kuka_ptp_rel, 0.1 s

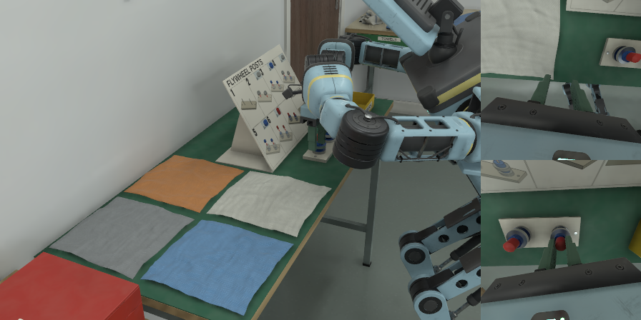R joints 124 42 -81 124 94 -98 89, 425 -160 65, 1 -1 -100, -13 -99 1, 19. L joints 132 30 -81 108 -80 99 -128, 465 95 124, 1 -1 -100, -47 -88 1, 40. Torso joints 293. Base. Camera 486 1353 721, 13 -88 -46, -99 -13 -4

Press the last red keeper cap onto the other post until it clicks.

R: PTP_REL {A1 -0.02, A2 0.08, A3 0.03, A4 0.09, A5 -0.05, A6 0.08, A7 0.03}
R: GRIP(17.6)
